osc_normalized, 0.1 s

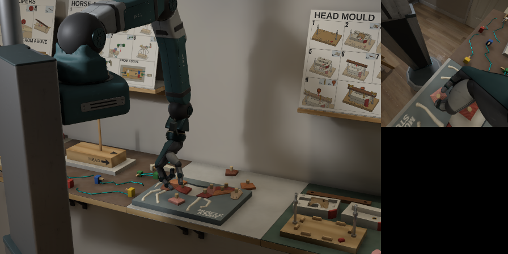R 381 122 77, 4 -65 -76, -57 61 -55, 10, tips 15 29 124, 15 66 125, 6 43 74. Camera -473 -1338 820, 50 80 -31, 84 -54 -2

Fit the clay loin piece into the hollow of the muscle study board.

[0.003, -0.007, 0.000, 0.023, -0.165, -0.278, 0.78, 0.000, 0.000, 0.000, 0.000, 0.000, 0.000, 0.000, 0.000, 0.000]
